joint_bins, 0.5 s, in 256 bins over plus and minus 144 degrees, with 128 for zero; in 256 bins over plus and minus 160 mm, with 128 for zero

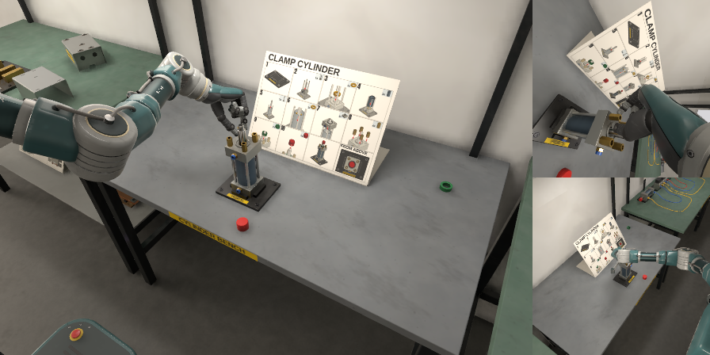R joints 43 42 -52 77 12 -71 34, 637 -365 197, -8 -50 -86, 99 -16 0, 7, tips 16 31 124, 16 62 126, 6 45 65, -10 40 58, -22 40 53. Torso joints 899. Base. Camera -12 -885 771, 61 42 -67, 53 -85 -6

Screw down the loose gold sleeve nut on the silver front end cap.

127 135 126 131 137 144 113 27 128 128 128 127 128 128 128 128 129 128 128 132 128 128 131 128 128 128 128
